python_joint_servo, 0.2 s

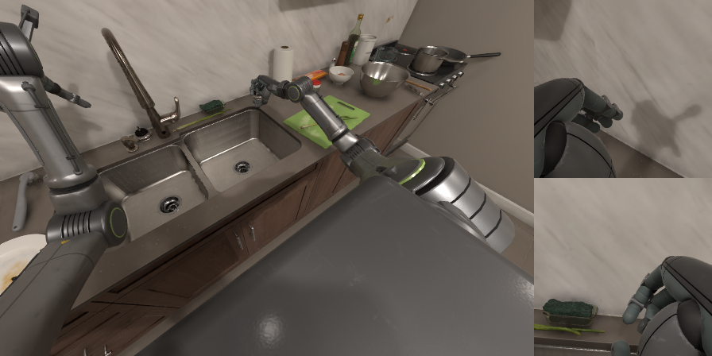R joints 26 46 94 49 -47 32, 782 -445 1039, 51 43 -75, 86 -25 44, 10, tips 20 36 128, 21 76 130, 7 52 89, -12 48 79, -25 47 71. L joints 63 -1 100 -30 -109 60, 794 141 1224, 55 -17 -82, -55 -81 -21, 114, tips 18 13 147, 25 -124 148, 5 -124 149, -15 -125 145, -33 -123 122. Torso joints 741. Camera 118 -47 1462, 49 -36 -79, -59 -81 0
right.servo_j([0.450, 0.808, 1.649, 0.858, -0.816, 0.560])
right.gripper.move(0.010)
right.move_thumb(0.020, 0.036, 0.128)
right.move_index(0.021, 0.076, 0.130)
right.move_middle(0.007, 0.052, 0.089)
right.move_ring(-0.012, 0.048, 0.079)
right.move_little(-0.025, 0.047, 0.071)
left.servo_j([1.093, -0.022, 1.747, -0.528, -1.901, 1.051])
left.gripper.move(0.114)
left.move_thumb(0.018, 0.013, 0.147)
left.move_index(0.025, -0.124, 0.148)
left.move_middle(0.005, -0.124, 0.149)
left.move_ring(-0.015, -0.125, 0.145)
left.move_little(-0.033, -0.123, 0.122)
torso.move(0.741)

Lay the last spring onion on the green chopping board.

right.servo_j([0.561, 0.672, 1.578, 0.787, -0.908, 0.490])
right.move_thumb(0.021, 0.036, 0.128)
right.move_index(0.020, 0.076, 0.130)
right.move_ring(-0.012, 0.049, 0.078)
left.servo_j([1.093, -0.022, 1.747, -0.527, -1.902, 1.051])
